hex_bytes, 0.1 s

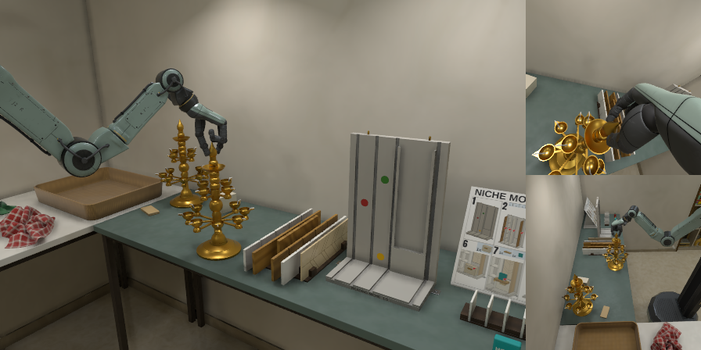R -176 314 1348, 0 100 0, 94 0 33, 9, tips 11 36 149, 30 75 151, 9 54 84, -13 50 74. Base. Camera 1484, -1 29 96, 100 3 0

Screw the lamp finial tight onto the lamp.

800800800800800800FFF81C808801800800800800800800800800800800800800
